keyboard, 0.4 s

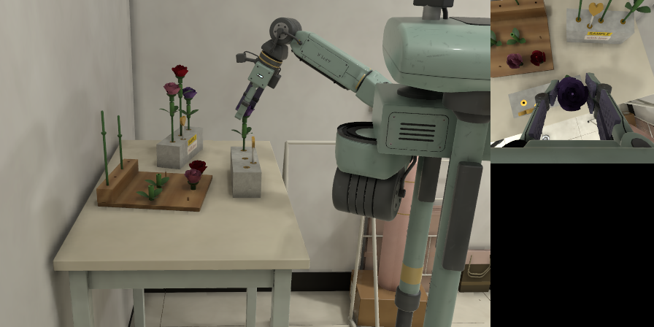R 2 345 1464, -43 89 13, 22 -3 98, 45. Base. Camera 531, 1 32 95, 100 -2 0

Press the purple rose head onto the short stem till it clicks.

> r8 w1 i1 x12
